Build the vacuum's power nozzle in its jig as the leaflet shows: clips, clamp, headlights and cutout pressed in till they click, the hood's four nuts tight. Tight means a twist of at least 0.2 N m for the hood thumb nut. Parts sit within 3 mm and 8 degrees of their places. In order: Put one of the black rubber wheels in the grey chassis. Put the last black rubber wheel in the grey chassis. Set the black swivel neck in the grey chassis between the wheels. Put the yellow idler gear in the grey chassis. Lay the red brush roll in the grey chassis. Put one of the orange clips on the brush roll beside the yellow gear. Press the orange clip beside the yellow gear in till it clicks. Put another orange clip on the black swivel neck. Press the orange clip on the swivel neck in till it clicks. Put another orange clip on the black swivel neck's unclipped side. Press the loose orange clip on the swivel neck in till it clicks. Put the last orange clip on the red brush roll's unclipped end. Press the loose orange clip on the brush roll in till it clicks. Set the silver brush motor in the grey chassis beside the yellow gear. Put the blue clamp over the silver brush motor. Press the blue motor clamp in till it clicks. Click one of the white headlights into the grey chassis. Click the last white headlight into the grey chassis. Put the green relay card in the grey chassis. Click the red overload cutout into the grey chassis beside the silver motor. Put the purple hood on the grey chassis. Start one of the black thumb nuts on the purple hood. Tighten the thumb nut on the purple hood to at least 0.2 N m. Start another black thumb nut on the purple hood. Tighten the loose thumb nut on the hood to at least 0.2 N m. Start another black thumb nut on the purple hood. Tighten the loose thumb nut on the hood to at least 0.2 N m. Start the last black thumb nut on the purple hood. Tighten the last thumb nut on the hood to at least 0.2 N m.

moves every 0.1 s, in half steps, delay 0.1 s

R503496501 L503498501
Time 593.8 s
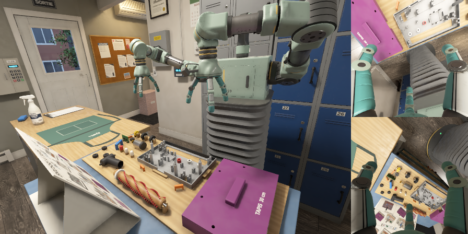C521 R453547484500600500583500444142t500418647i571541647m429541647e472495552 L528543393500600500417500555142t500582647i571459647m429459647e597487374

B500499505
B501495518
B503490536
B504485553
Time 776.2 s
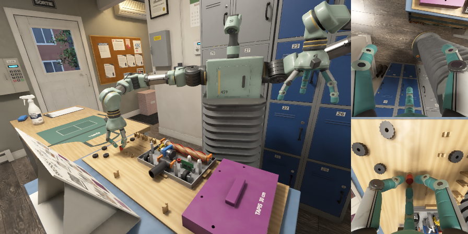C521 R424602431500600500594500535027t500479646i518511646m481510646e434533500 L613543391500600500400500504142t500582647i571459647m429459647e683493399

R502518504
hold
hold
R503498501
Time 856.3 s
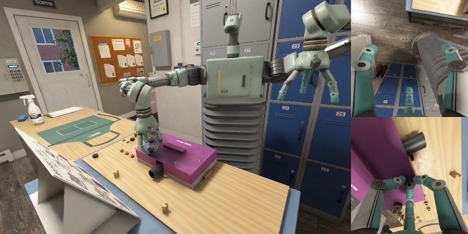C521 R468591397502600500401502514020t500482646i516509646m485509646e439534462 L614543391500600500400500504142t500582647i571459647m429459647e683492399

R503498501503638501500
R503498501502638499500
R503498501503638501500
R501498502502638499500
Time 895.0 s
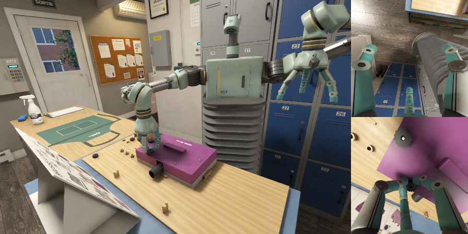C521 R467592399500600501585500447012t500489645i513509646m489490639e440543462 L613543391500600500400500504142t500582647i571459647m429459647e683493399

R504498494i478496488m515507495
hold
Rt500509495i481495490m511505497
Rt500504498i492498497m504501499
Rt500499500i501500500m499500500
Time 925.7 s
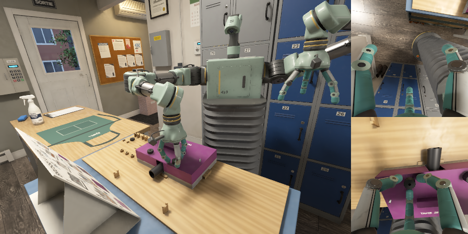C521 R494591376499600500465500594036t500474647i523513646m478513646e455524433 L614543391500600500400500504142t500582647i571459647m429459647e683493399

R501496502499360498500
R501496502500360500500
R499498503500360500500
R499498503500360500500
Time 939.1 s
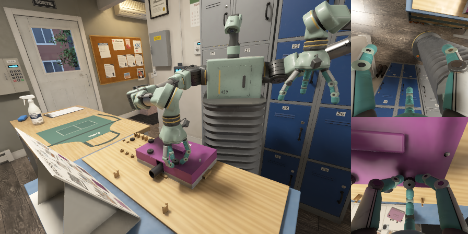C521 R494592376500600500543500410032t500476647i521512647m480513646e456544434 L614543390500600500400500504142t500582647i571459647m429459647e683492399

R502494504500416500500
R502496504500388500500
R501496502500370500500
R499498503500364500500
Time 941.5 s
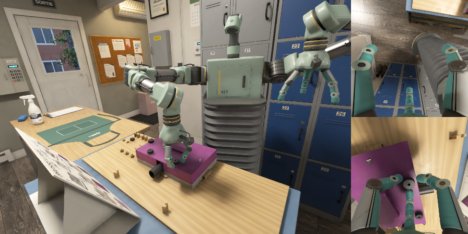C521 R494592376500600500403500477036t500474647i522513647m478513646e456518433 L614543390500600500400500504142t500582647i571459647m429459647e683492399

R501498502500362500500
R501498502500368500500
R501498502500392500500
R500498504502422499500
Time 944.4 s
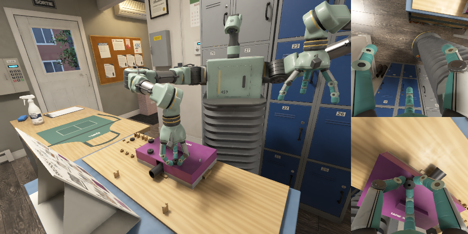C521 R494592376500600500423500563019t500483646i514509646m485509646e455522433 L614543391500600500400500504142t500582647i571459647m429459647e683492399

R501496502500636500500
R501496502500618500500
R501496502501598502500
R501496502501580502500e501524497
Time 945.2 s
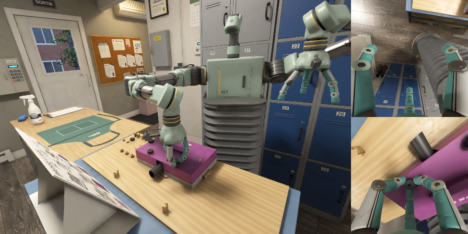C521 R494592376500600500535500594019t500483646i514509646m485509646e454529434 L614543390500600500400500504142t500582647i571459647m429459647e683492399

R501496502500572500500
R500496500498570501500
R498496501498570501500
R498496501500570500500
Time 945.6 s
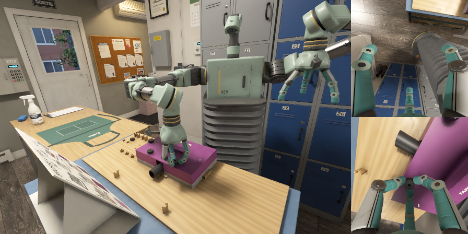C521 R494592376500600500570499571019t500483646i515508646m485509646e454532434 L614543391500600500400500504142t500582647i571459647m429459647e683492399

R498496501500572500500
R498496501500572500500
R498496501500572500500
R498496501500572500500
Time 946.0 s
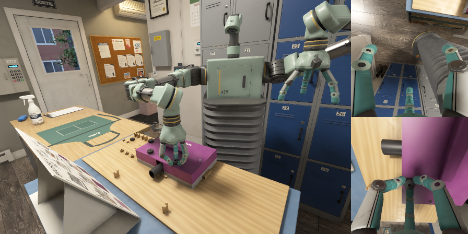C521 R494592376500600500593500537019t500483646i515508646m486509646e454534434 L614543390500600500400500504142t500582647i571459647m429459647e683492399

R498496501500568500500
R499496503501548502500
R499496503499526503500
Ri473484481m523482483
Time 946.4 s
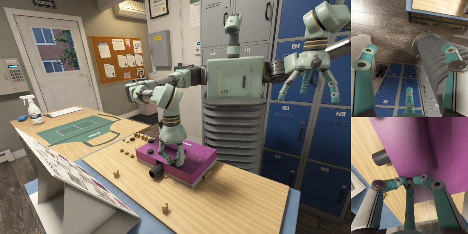C521 R494592376500600500600500499019t500483646i515508646m486509646e454537434 L614543390500600500400500504142t500582647i571459647m429459647e683492399

hold
hold
R498496501500520500500
R498496501500540500500
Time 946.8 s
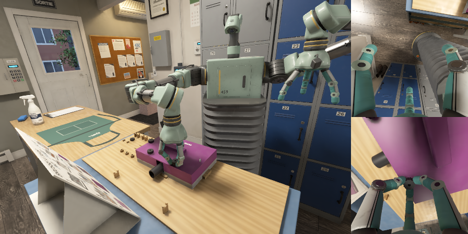C521 R495592376499600500600501495018t500482646i515508646m485509646e455537434 L614543390500600500400500504142t500582647i571459647m429459647e683492399

R498496501500556500500
R498496501500560500500
R498496501500562500500
R499496503500562500500
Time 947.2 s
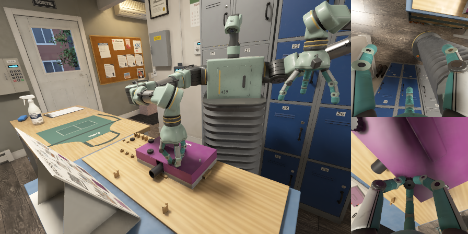C521 R495592376500600501595500469019t500482646i515508646m486509646e455538434 L614543391500600500400500504142t500582647i571459647m429459647e683492399

R499496503500562500500
R499496503498562501500t500521489i472486481m521481484
R499496503498564501500
R499496503498560501500
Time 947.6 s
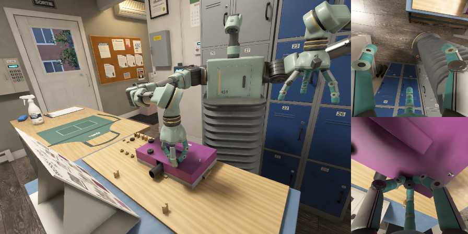C521 R494592376500600501578500437019t500482646i516506646m487510646e455541434 L614543390500600500400500504142t500582647i571459647m429459647e683492399

R499496503500544500500
Ri470488480m519479484
hold
hold
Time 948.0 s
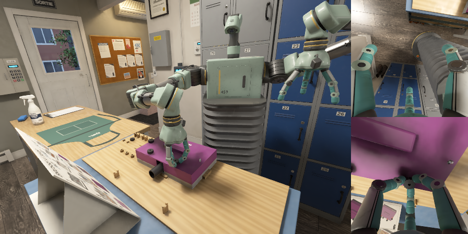C521 R494592376500600500558500419019t500482647i517505646m488511646e456543434 L614543390500600500400500504142t500582647i571459647m429459647e683492399

hold
Ri469490480m518477484
hold
hold
R497494504
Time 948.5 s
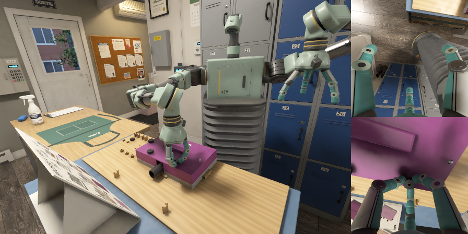C521 R494592376500600500558501419019t500482647i516506646m487510646e456543433 L614543390500600500400500504142t500582647i571459647m429459647e683492399

Ri469491481m517476484
hold
hold
Rt500511495i484494492m511490493
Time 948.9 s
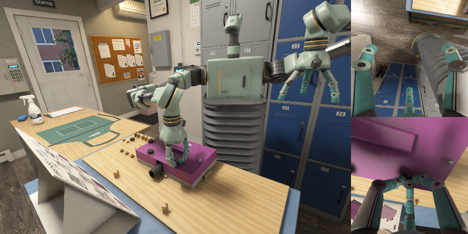C521 R494592376500600501558501419019t500482647i516507646m486509646e455542434 L614543390500600500400500504142t500582647i571459647m429459647e683492399

R499492503t500501500i500499500m501500500
Rt500498500i501500500m499501500
R500486504t500497500i502501500m497501500
R498460505500498500500t500496499i502501499m497501499
R492434515500492500500t500501499i498499499m501499499
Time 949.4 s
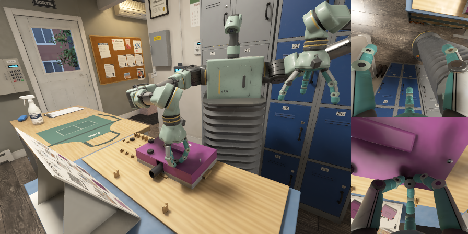C521 R494592376500600500558500418024t500480647i519508647m485512647e455542434 L614543390500600500400500504142t500582647i571459647m429459647e683492399

R467432547500464500500t500497500i502502499m497501500
R437450586500436500500i502503500m496500500
R412474616500410500500i502504500
R401488630500400500500m497500500
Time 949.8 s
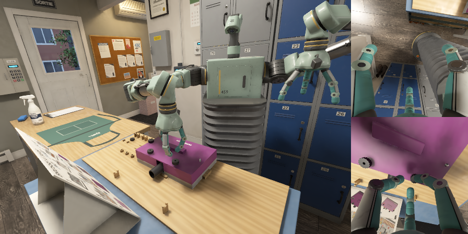C521 R490582381499600500570500429028t500477646i520509646m483512646e450535439 L614543390500600500400500504142t500582647i571459647m429459647e683492399

R399496636502396499500m498500501
R399498636502396499500
R401498635502396499500
R401498635500396500500
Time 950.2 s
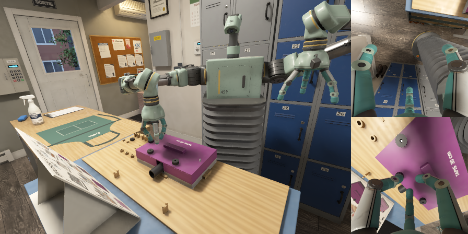C521 R473581404500600500598500480032t500476647i521512646m479512647e438531464 L614543391500600500400500504142t500582647i571459647m429459647e683492399

R401496635500396500500
R401496635500396500500
R400496633501396502500
R402500632501396502500
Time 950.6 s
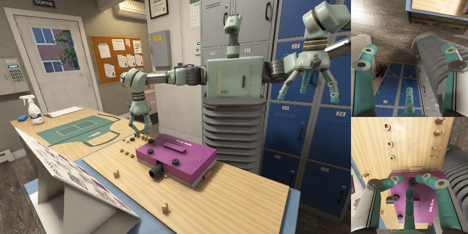C521 R456581426500600499592500539032t500476647i521512646m479512647e434528493 L614543391500600500400500504142t500582647i571459647m429459647e683492399

R402508632501396502500
R407522630503396501500
R419552613501402502500e533502604
R435578590501412502500e526504576
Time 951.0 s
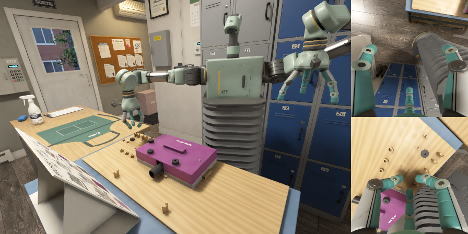C521 R439582448500600500554500584032t500476647i521512646m479512647e438528519 L613543391500600500400500504142t500582647i571459647m429459647e683493399

R460594555500442500500e516506541
R483586528500470500500e504506513
R497558508e497504499
R502528504e496504497
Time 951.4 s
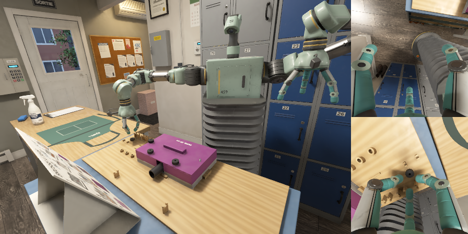C521 R430597460501600500517500598032t500476647i521512646m479512647e442529529 L613543391500600500400500504142t500582647i571459647m429459647e683493399

R503504501e498502496
hold
hold
hold
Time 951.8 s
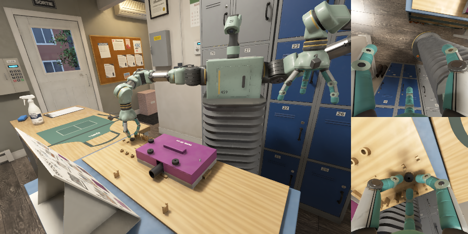C521 R430601460500600500517500599032t500476647i521512646m479512647e442529529 L613543391500600500400500504142t500582647i571459647m429459647e683493399

hold
hold
R504498498
hold
hold
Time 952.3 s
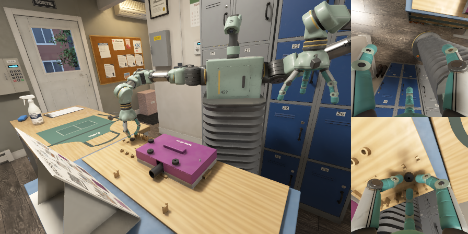C521 R430601460500600500517500599032t500476647i521512646m479512647e442529529 L613543391500600500400500504142t500582647i571459647m429459647e683493399

R503496501
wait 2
R503510501
R503522501
R504534503
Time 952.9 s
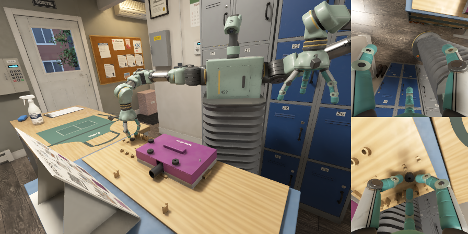C521 R430601460500600500517500599032t500476647i521512646m479512647e442529528 L613543391500600500400500504142t500582647i571459647m429459647e683493399

R504532503
R503526501
R503516501
hold
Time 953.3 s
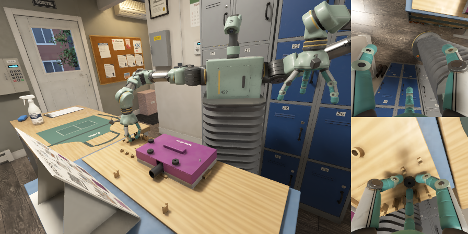C521 R430607460501600500517500599032t500476647i521512646m479512647e441530527 L613543391500600500400500504142t500582647i571459647m429459647e683493399

hold
hold
Rt500504500i496498500m504498500
Rt500505500m505497500
Rt500505500i496498500
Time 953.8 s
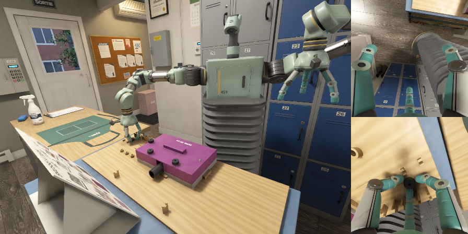C521 R430608460500600500517500599029t500478647i519511647m481511647e441530527 L613543391500600500400500504142t500582647i571459647m429459647e683493399

R503498501t500505500i496498500m505497500
Rt500505500i496498500m505497500
Rt500502499i497499499m503498498
Rt500507496i491495495m509494494
Rt500511494i485491491m515491491
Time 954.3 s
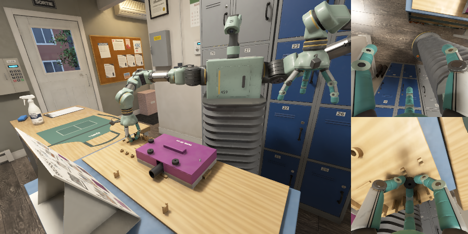C521 R430608460500600500517500599022t500481647i517510647m484509647e441530527 L614543391500600500400500504142t500582647i571459647m429459647e683493399

Rt500513493i484491490m517490490
Ri485491491
Rt500512494
hold
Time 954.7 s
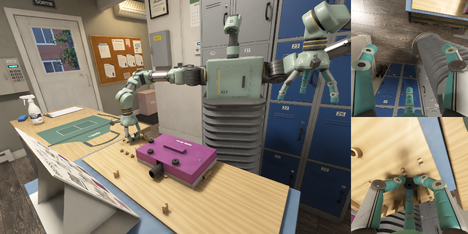C521 R430608460500600500517500599019t500483646i515509646m485509646e441530527 L613543391500600500400500504142t500582647i571459647m429459647e683493399

hold
R503464501
R505430497500494500500
R519392484500470500500
R540382467500440500500
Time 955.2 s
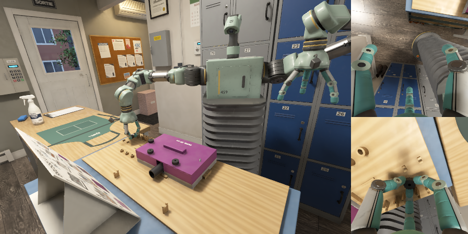C521 R431602459500600500515500599019t500483646i515509646m485509646e441529528 L613543391500600500400500504142t500582647i571459647m429459647e683493399

R570396439500410500500
R595424416500392500500
R613458398500384500500
R618480391502382499500
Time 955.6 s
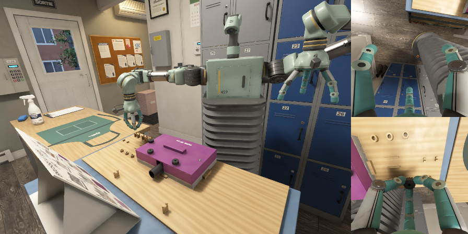C521 R442586449500600500465500594019t500483646i515509646m485509646e439527522 L614543391500600500400500504142t500582647i571459647m429459647e683493399

R623494391502382499500e472514347 Le499500498
R623496391500382500500
R623496391500380500500
R623496391500380500500
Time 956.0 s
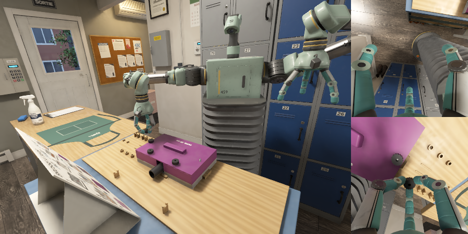C521 R462585430500600501413500550019t500483646i515509646m485509646e434530498 L613543390500600500400500504142t500582647i571459647m429459647e683493399

R623498391500382500500
R620498390499382498500
R621498392499382498500
R621496392499382498500
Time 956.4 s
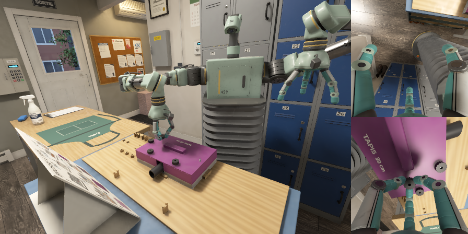C521 R482585411499600501402500482019t500483646i515509646m485509646e437530468 L614543390500600500400500504142t500582647i571459647m429459647e683493399

R623496391499382498500
R621496392499382498500
R618498396497386499500
R610500402498392501500
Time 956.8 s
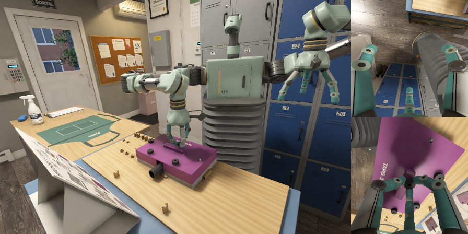C521 R503585393500600501435501424019t500483646i515509646m485509646e448527442 L614543390500600500400500504142t500582647i571459647m429459647e683492399

R588510421498412501500
R564520444500436500500
R533520473499464498500
R513512489
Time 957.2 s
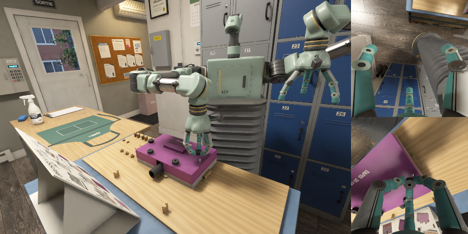C521 R517587379499600501479501402019t500483646i515509646m485509646e463524425 L614543390500600500400500504142t500582647i571459647m429459647e683492399

hold
hold
Ri486491492m517492491
hold
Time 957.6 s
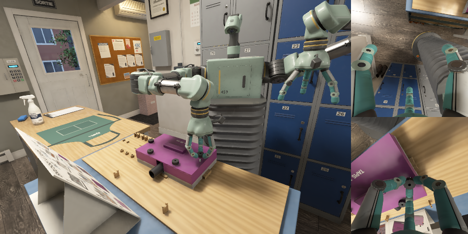C521 R518588378499600500483500401019t500483646i515509646m485509646e464525423 L614543391500600500400500504142t500582647i571459647m429459647e683492399

hold
Rt500508497i490494495m512494494
R498498505
hold
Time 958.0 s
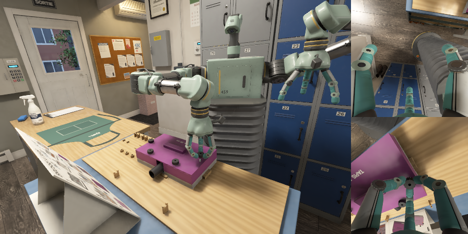C521 R518588378499600500483500401020t500482646i516509646m485509646e464525423 L614543390500600500400500504142t500582647i571459647m429459647e683493399

hold
R499498503
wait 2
R498498501
R497500499
R497502499m511493494
